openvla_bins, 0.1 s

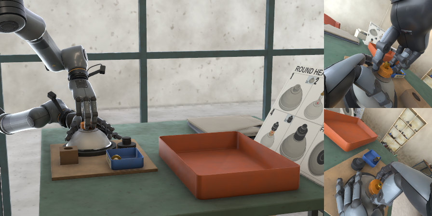R -228 44 1387, 1 98 18, 33 16 -93, 43, tips 14 15 124, 26 75 125, 6 75 125, -14 43 56. L -229 89 1396, 22 56 -80, -97 13 -18, 96, tips 21 17 121, 31 -120 117, 6 -109 124, -22 -144 97. Base. Camera 388, -1 -98 -18

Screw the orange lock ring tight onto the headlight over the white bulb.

129 121 126 128 122 127 131 128 126 128 128 131 128 128 131 128 128 127 130 128 128 128 128 128 128 255 128 128 128 128 128 128 128 128 128 128 128 128 128 128 128
